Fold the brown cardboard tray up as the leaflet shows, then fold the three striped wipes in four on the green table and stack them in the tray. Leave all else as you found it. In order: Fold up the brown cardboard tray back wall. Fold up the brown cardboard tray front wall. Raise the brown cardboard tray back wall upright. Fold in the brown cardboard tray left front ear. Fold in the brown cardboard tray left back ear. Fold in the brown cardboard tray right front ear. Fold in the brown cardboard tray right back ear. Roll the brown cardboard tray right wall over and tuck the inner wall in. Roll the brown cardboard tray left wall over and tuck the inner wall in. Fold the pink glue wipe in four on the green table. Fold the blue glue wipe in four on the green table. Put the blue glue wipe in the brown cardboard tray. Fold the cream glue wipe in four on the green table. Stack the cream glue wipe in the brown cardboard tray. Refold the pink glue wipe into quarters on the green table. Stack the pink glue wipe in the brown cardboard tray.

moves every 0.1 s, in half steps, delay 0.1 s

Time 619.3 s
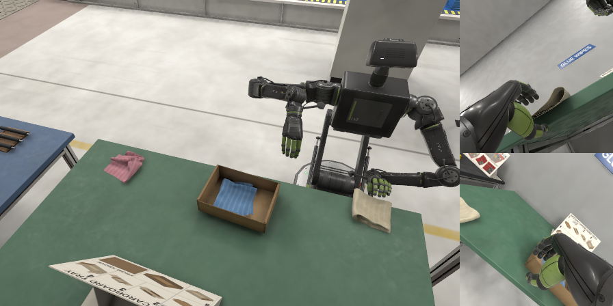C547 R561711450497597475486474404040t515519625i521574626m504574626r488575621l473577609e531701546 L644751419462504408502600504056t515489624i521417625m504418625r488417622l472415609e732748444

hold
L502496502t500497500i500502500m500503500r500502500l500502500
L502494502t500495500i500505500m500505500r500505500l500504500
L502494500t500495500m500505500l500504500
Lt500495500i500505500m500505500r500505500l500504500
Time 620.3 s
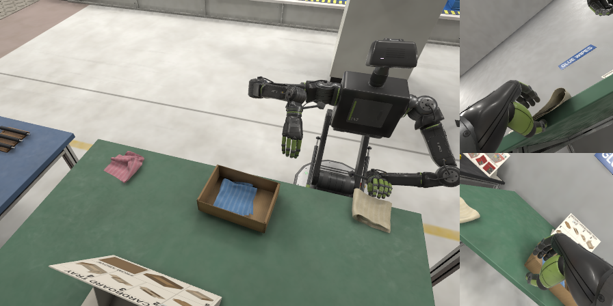C547 R561711450497597475486474404040t515519625i521574626m504574626r488575621l473577609e531701546 L644750419462503408501600503038t515481624i521427625m504428625r488427622l472424609e732748444

Lt500496500i500505500m500505500r500506500l500505500
Lt500496500i500505500m500505500r500506500l500505500
Lt500496500i500505500m500505500r500506500l500505500
Lt500496500i500506500m500505500r500506500l500505500
Lt500496500i500506500m500505500r500506500l500506500
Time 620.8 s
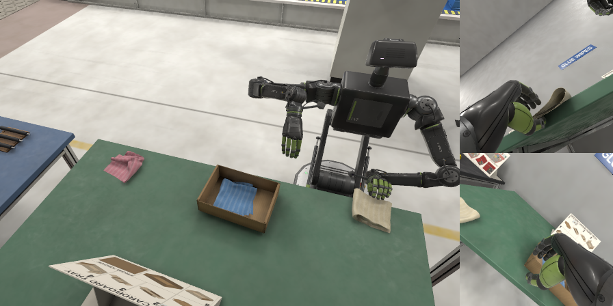C547 R561711450497597475486474404040t515519625i521574626m504574626r488575621l473577609e531701546 L644750419462503408501600503025t515475624i521435626m504436625r488436622l472431609e732748444

Lt500495500i500506500m500505500r500506500l501506500
Lt500495500i500506500m500505500r500506500l501506500
Lt500495500i500506500m500506500r500506500l500506500
Lt499495500i500506500m500506500r500506500l500506500
Lt499495500i500506500m500506500r500506499l500506500
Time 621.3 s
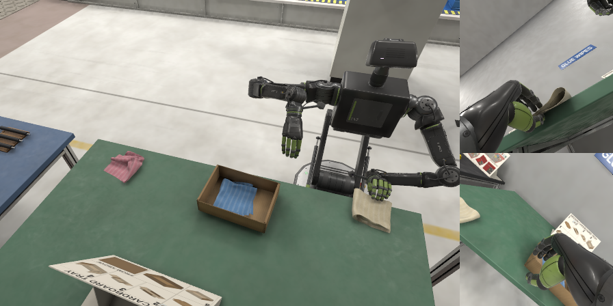C547 R561711450497597475486474404040t515519625i521574626m504574626r488575621l473577609e531701546 L644750419462503408501600503010t516468624i521444626m504443626r488445622l473440609e732748444

Lt500495500i500506499m500506500r500506499l500506500
Lt500495500i500506499m500506500l500506500
Lt500493499i500505498m500505499l500506500
Lt500495499i500503499m500502499
Lt501489497i499505498m500504498
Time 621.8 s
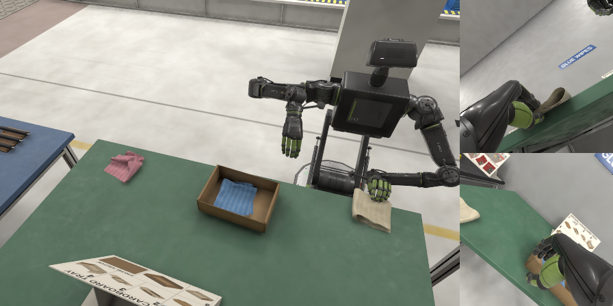C547 R561711450497597474486474404040t515519625i521574626m504574626r488575621l473577609e531701546 L644750419462503408501600503001t515466626i521450626m504450627r487452622l472449610e732748444

Lt501483495i499508497m500506497
Lt502479493i499510496m501507496
L502498500502500500500
L502488498506500499500
L500476498509500496500m500507497
L501460496513500495500r500501500
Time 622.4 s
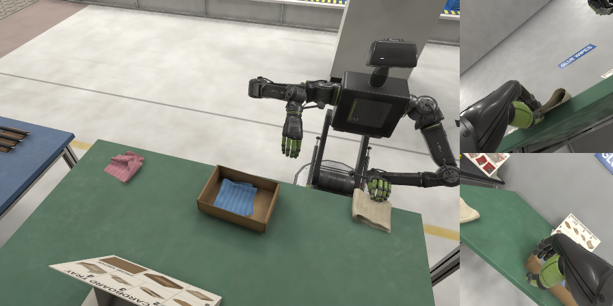C547 R561711450497597475486474404040t515519625i521574626m504574626r488575621l473577609e531701546 L644750419462505408502600505000t515465626i522451625m504450626r487452622l472451610e732747444

L499452494520500494500
L498450491524500493500e509466486
L496452489524500493500e505466485
L494454489526500491500e503466484
L495458487526500491500e499466485
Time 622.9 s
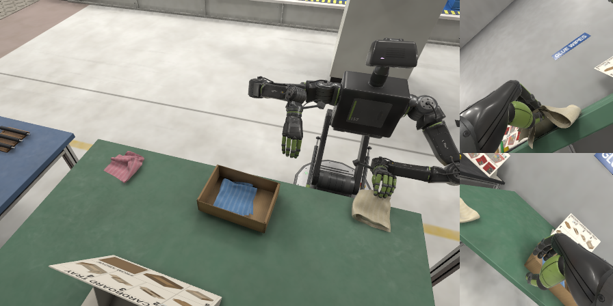C547 R561711450497597474486474404040t515519625i521574626m504574626r488575621l473577609e531701546 L643739416463525410508597524000t515466626i522451625m503451627r487453622l472451610e735740440

L495456487526500491500e498462483
L495456487526500491500
L495456487526502491500
L495458487524502491500
L496462489524504491500
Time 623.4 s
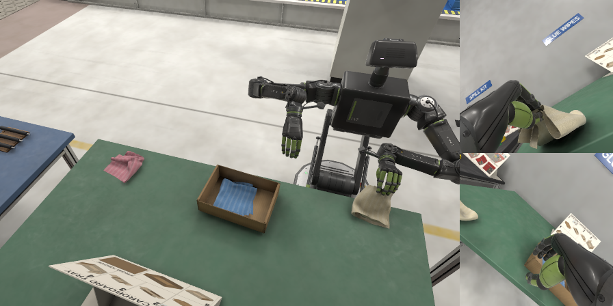C547 R561711450497597475486474404040t515519625i521574626m504574626r488575621l473577609e531701546 L641728413466550420516587547000t515466626i522451625m503451627r487453622l472451610e734730436

L494464490525506489500
L494464490525508489500e502452490
L494464489524508491500e502450492
L496464489524508491500
L496464491525508489500
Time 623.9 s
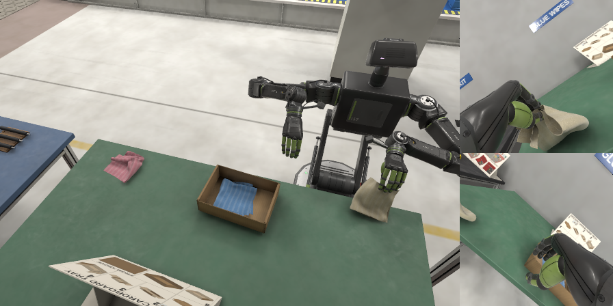C547 R561711450497597475486474404040t515519625i521574626m504574626r488575621l473577609e531701546 L639719410468570436527572565000t515466626i522451625m503451627r487453622l472451610e733718434

L494464490525508489500
L494466490524508491500
L495466493522510491500
L495468497519514490500
L496472499515520489500
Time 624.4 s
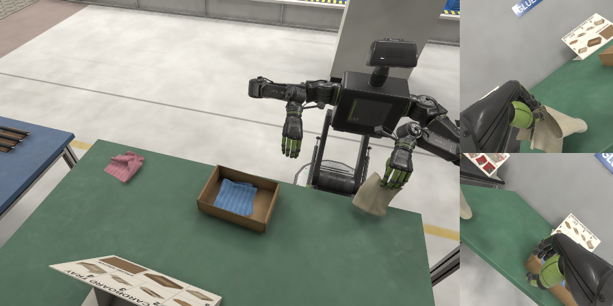C547 R561711450497597475486474404040t515519625i521574626m504574626r488575621l473577609e531701546 L637711408471585456538552576000t515466626i522451625m503451627r487453622l472451610e732709433

L496474499512522490500
L496476499512522492500
L496476501512524492500
L496476501510524490500
L496474501510524492500
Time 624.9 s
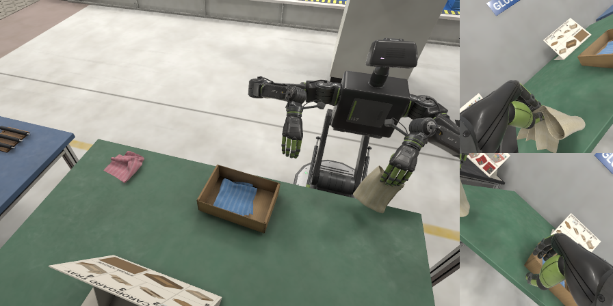C547 R561711450497597475486474404040t515519625i521574626m504574626r488575621l473577609e531701546 L635705408473592474558538572000t515466626i522451625m503451627r487453622l472451610e732703433

L496476501510524492500
L496476501510524492500
L496476501512524490500
L496476501512524490500
L495478503508524493500
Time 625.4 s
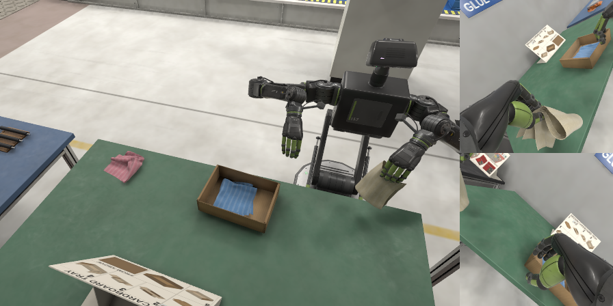C547 R561711450497597475486474404040t515519625i521574626m504574626r488575621l473577609e531701546 L633699409477597489576525560000t515465626i522451625m503451627r487453622l472451610e728699432

L495480505503526495500
L495482505503526495500
L495484503503526495500
L495486503501528494500
L495484505501528494500
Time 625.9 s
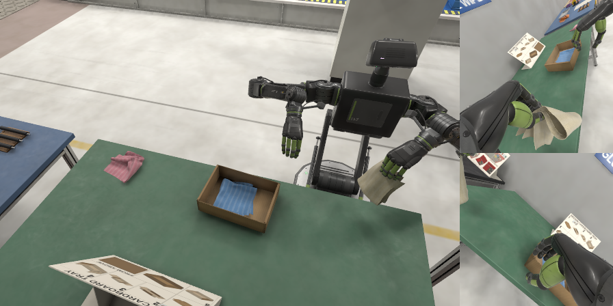C547 R561711450497597475486474404040t515519625i521574626m504574626r488575621l473577609e531701546 L631694410482598499590517541000t515466626i522451625m503451627r487453622l472451610e721696432

L495482505501526494500
L495482505501526494500
L495484505501526494500
L495486505501526494500
L497488503501522496500
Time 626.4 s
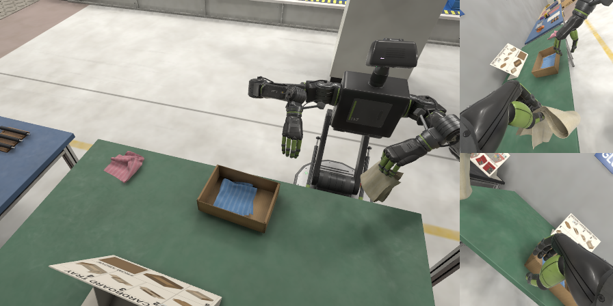C547 R561711450497597475486474404040t515519625i521574626m504574626r488575621l473577609e531701546 L629690411488599505598511516000t515466626i522451625m503451627r487453622l472451610e713692432

L499490504501516496500
L502492502500508498500
L502496502
hold
hold
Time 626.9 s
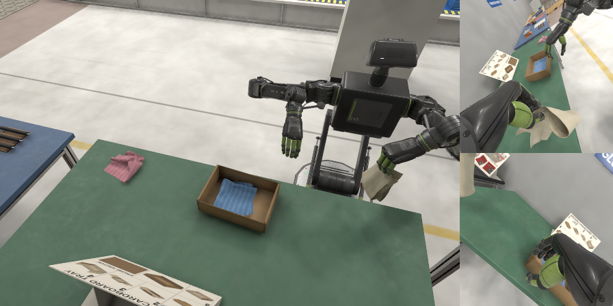C547 R561711450497597475486474404040t515519625i521574626m504574626r488575621l473577609e531701546 L628688412491599507600508504000t515466626i522451625m503451626r487453622l472451610e708690433

hold
hold
hold
hold
hold
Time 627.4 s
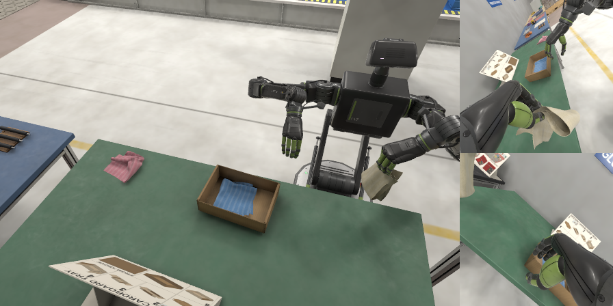C547 R561711450497597475486474404040t515519625i521574626m504574626r488575621l473577609e531701546 L628689412491599507600508504000t515466626i522451625m503451626r487453622l472451610e708690433

hold
hold
hold
hold
hold
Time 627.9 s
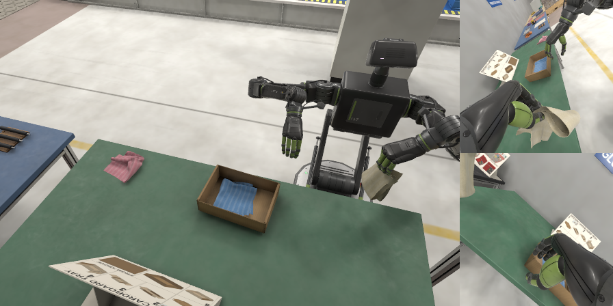C547 R561711450497597475486474404040t515519625i521574626m504574626r488575621l473577609e531701546 L628689412491599507600508504000t515466626i522451625m503451626r487453622l472451610e708690433

hold
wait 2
B505496494
B515490483
B525482471
B534475460
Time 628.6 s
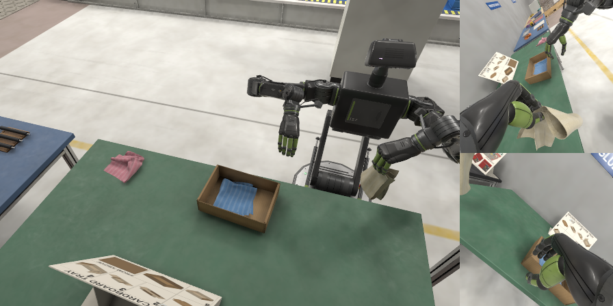C547 R555710451495597474483474405040t515519625i521574626m504574626r488575621l473577609e529701547 L621688411491599506600509501000t515466626i522451625m503451626r487453622l472451610e703690430

B542469451
B547465444
B549463442
B550462441
B549462442
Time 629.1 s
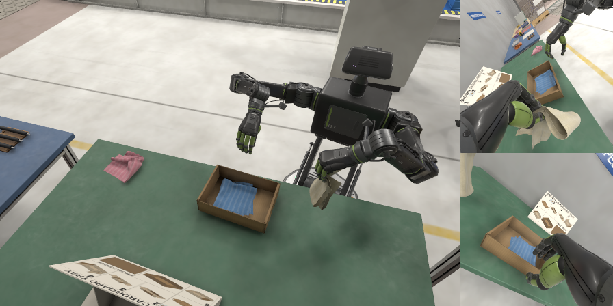C547 R513711458491597476464474410040t515519625i521574626m504574626r488575621l473577609e509701557 L570689405493599509598508481000t515466626i522451625m503451626r487453622l472451610e659690410

B545465445
B540470452
B533476461
B524483473
B514490484
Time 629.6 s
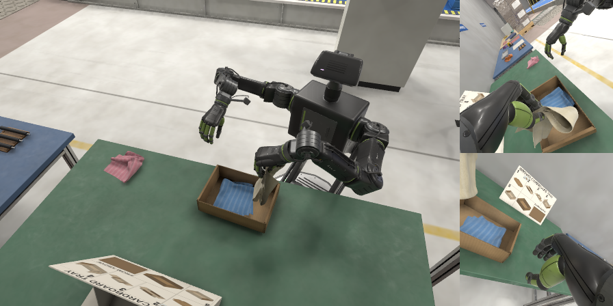C547 R478711472487597478449474418040t515519625i521574626m504574626r488575621l473577609e492701572 L524689410495599509593508464000t515466626i522451625m503451626r487453622l472451610e610690398

hold
hold
hold
hold
hold
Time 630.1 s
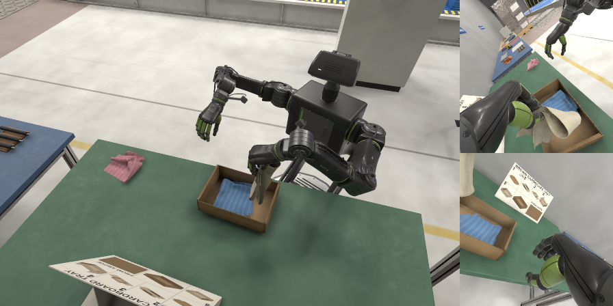C547 R476710474486597478447474419040t515519625i521574626m504574626r488575621l473577609e489701574 L522688411495599510592509462000t515466626i522451625m503451626r487453622l472451610e603690397

hold
hold
hold
hold
hold
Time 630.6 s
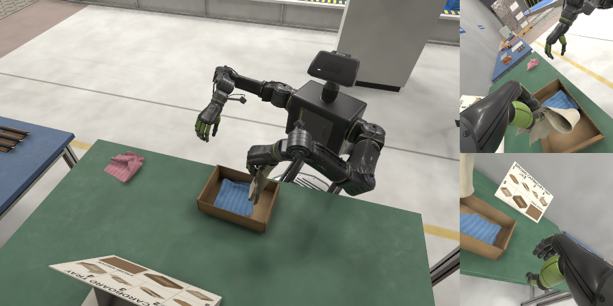C547 R475711474486597478447474419040t515519625i521574626m504574626r488575621l473577609e489701574 L521689411495599510592508462000t515466626i522451625m503451626r487453622l472451610e602690397

hold
hold
hold
hold
hold
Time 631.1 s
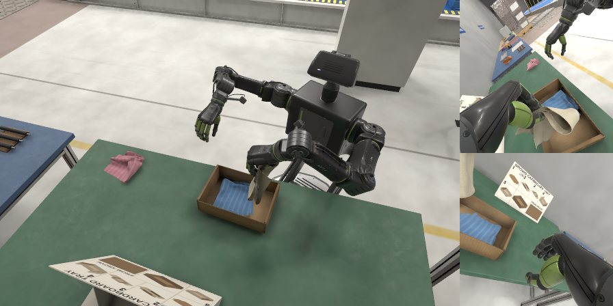C547 R475711474486597478447474419040t515519625i521574626m504574626r488575621l473577609e489701574 L521689411495599510592508462000t515466626i522451625m503451626r487453622l472451610e602690397

hold
hold
hold
hold
hold
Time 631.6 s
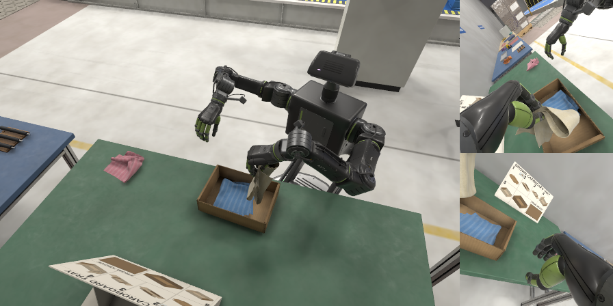C547 R475711474486597478447474419040t515519625i521574626m504574626r488575621l473577609e489701574 L521689411495599510592508462000t515466626i522451625m503451626r487453622l472451610e602690397

hold
hold
hold
hold
hold
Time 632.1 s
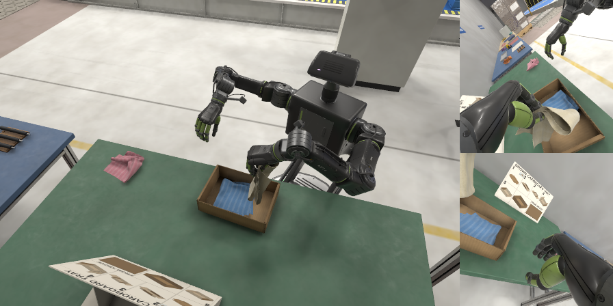C547 R475711474486597478447474419040t515519625i521574626m504574626r488575621l473577609e489701574 L521689411495599510592508462000t515466626i522451625m503451626r487453622l472451610e602690397

hold
hold
hold
hold
hold
hold
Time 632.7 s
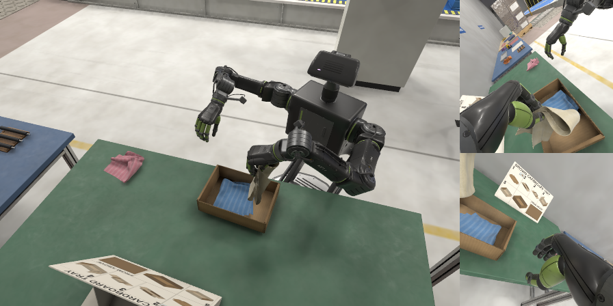C547 R475711474486597478447474419040t515519625i521574626m504574626r488575621l473577609e489701574 L521689411495599510592508462000t515466626i522451625m503451626r487453622l472451610e602690397

hold
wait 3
L506504499
L509514498
L511522496
L513528495
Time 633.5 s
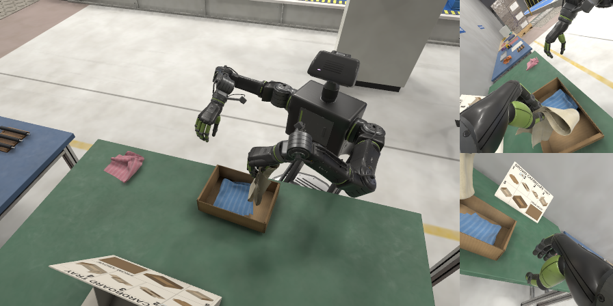C547 R475711474486597478447474419040t515519625i521574626m504574626r488575621l473577609e489701574 L522691411495599509592508462000t515466626i522451625m503451626r487453622l472451610e603691396

L515532495
L515532495
L513532495
L511534496
L509534498
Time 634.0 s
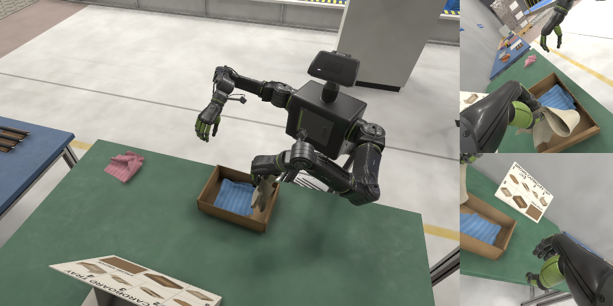C547 R475711474486597478447474419040t515519625i521574626m504574626r488575621l473577609e489701574 L524700410495599509592508462000t515466626i522451625m503451626r487453622l472451610e607699393

L509532498
L509534498
L509534498500498498500
L504532499
L500528502498500498500
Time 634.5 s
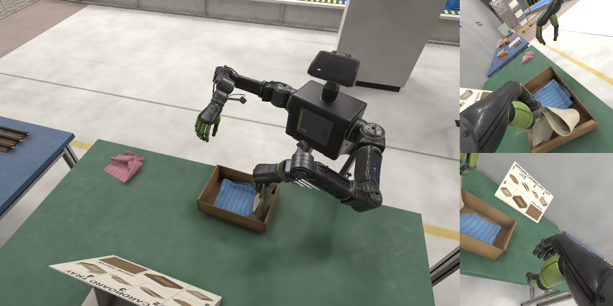C547 R475711474486597478447474419040t515519625i521574626m504574626r488575621l473577609e489701574 L526710409496599509593507463000t515466626i522451625m503451626r487453622l472451610e611706391

L490522506
L479514510497500495500
L473512513497500493500
L470510514497500493500
L471510512497500493500
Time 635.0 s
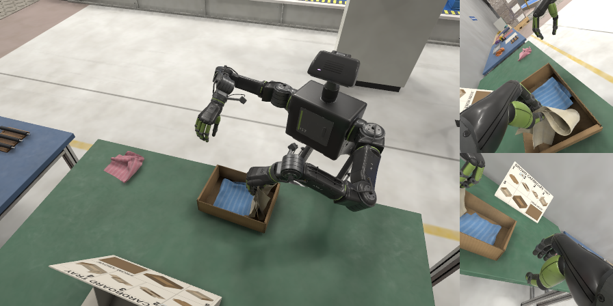C547 R475711474486597478447474419040t515519625i521574626m504574626r488575621l473577609e489701574 L521716411500600508593503463000t515466626i522451625m503451626r487453622l472451610e607707393

L473512513497500493500
L473514513497500493500
L473516513495500495500e472488516
L473518513495500495500
L475516513497500493500
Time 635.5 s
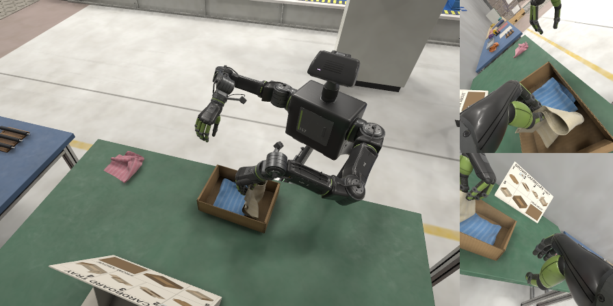C547 R475711474486597478447474419040t515519625i521574626m504574626r488575621l473577609e489701574 L513720414507600504593495462000t515465626i522451625m503451626r487453622l472451610e598705397

L481514510
L486508507498500498500
hold
hold
hold
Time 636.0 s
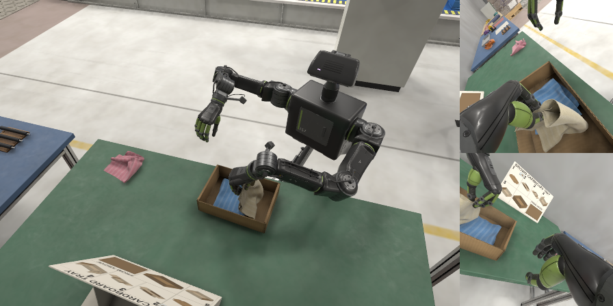C547 R475711474486597478447474419040t515519625i521574626m504574626r488575621l473577609e489701574 L508723416510599503592492463000t515465626i522451625m503451626r487453622l472451610e593704401

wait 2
L502500500
hold
L495502503500500498500
L489508506498500498500
L482514508498500498500
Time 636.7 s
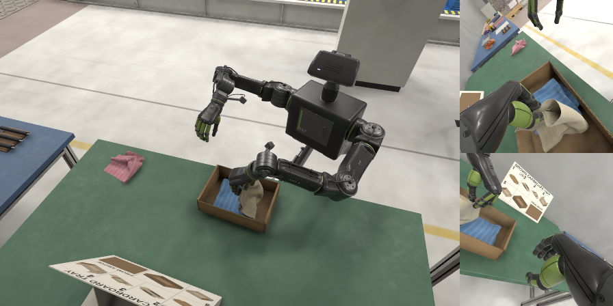C547 R475711474486597478447474419040t515519625i521574626m504574626r488575621l473577609e489701574 L508723416511599504592491463000t515465626i522451625m503451626r487453622l472451610e592704401

L478520509498500498500
L475522513499500496500
L473522513497500495500
L473522511497500497500
L475522511497500497500
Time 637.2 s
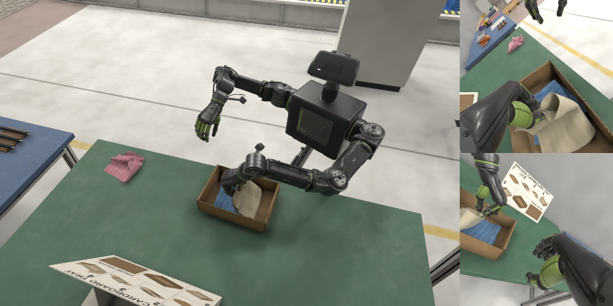C547 R475711474486597478447474419040t515519625i521574626m504574626r488575621l473577609e489701574 L501729419515599502592487463000t515465626i522451625m503451626r487453622l472451610e586704407

L479524510499500496500e472492527
L479526510499500494500e477488530
L479528510497500495500e475484529
L479526510497500495500e476488534
L484520507497500495500e476490534
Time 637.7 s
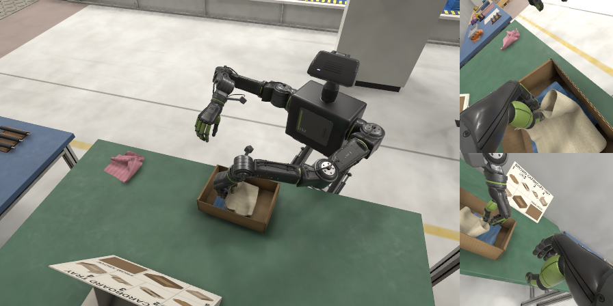C547 R475711474486597478447474419040t515519625i521574626m504574626r488575621l473577609e489701574 L494737422520598500591482463000t515465626i522451625m503451626r487453622l472451610e579702415

L490514506
L497506503
hold
hold
hold
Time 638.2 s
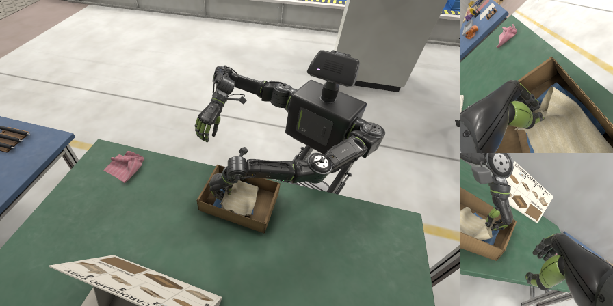C547 R475711474486597478447474419040t515519625i521574626m504574626r488575621l473577609e489701574 L491741423522598499591479463000t515465626i522451625m503451626r487453622l472451610e575701419

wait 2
L498502502498500498500
L493508503
L492508507499500496500
L495508505499500496500
L497502503
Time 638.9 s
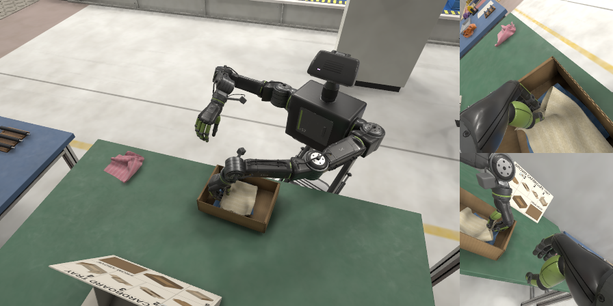C547 R475711474486597478447474419040t515519625i521574626m504574626r488575621l473577609e489701574 L490742424524597498590477463000t515465626i522451625m503451626r487453622l472451610e572701424

hold
hold
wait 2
L504498501
hold
L506498501
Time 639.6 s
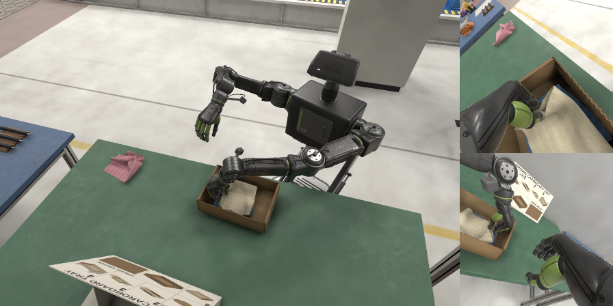C547 R475711474486597478447474419040t515519625i521574626m504574626r488575621l473577609e489701574 L489743424525597498590476463000t515465626i522451625m503451626r487453622l472451610e571700427

hold
hold
hold
Lt501482494i498506497m501504497r500498500l500498500
Lt500495497i499494501m500493499r499488501l498491501
Lt500508499i500482501m501483500r499479501l499479501
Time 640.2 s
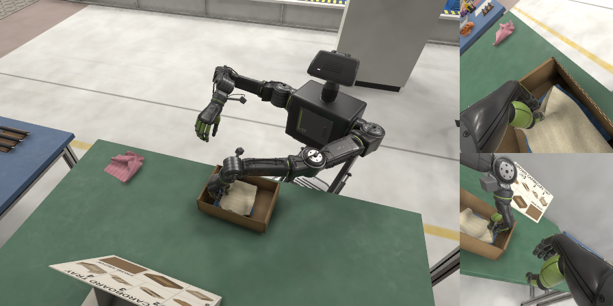C547 R475711474486597478447474419040t515519625i521574626m504574626r488575621l473577609e489701574 L489743424525597498590476463000t515465625i521451625m503451626r487452622l472450610e571701426

Lt500513499i500477500m501480500r499475501l499479500
Lt500515500i500479498m501486499r501485499l502484499
Lt500509500i500489499m500491499l502492499
Lt500503500i500497500l501496499
hold
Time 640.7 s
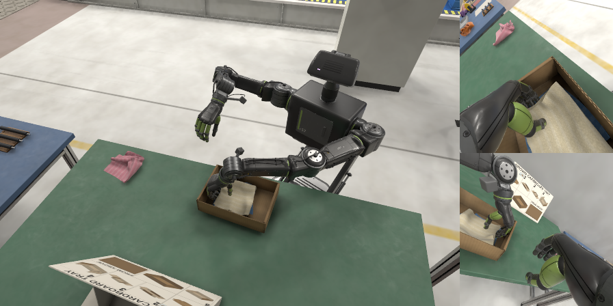C547 R475711474486597478447474419040t515519625i521574626m504574626r488575621l473577609e489701574 L489743424525597498590476463035t515479624i521427625m504430625r487427622l472427610e571701426

Lm500498500
hold
hold
hold
hold
hold
Lm500501500
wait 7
L502490500500500502500e504490501
L500482500501500506500
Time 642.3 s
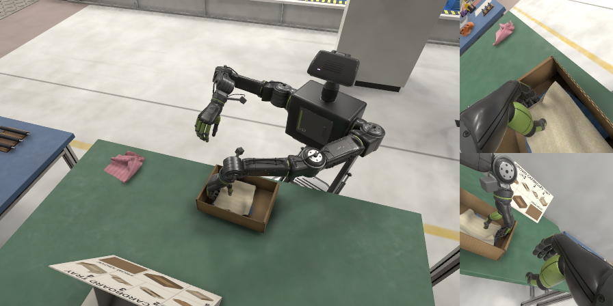C547 R475711474486597478447474419040t515519625i521574626m504574626r488575621l473577609e489701574 L489743424525597498590476463036t515479624i521428625m504428625r488427622l472425609e571701426

L500472500504500509500
L500464502506500511500m500499500
L500462502504500511500
L500464502504500509500
L500462502504500509500e512478492
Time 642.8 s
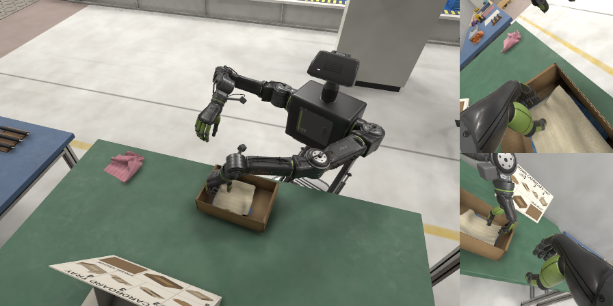C547 R475711474486597478447474419040t515519625i521574626m504574626r488575621l473577609e489701574 L488736424517598500591484463036t515479624i521428625m504428625r488427622l472425609e574698422

L502462500504500509500e515476489
L504462499502500509500
L502464500502500509500
L502464500503500507500
L504462501505500507500
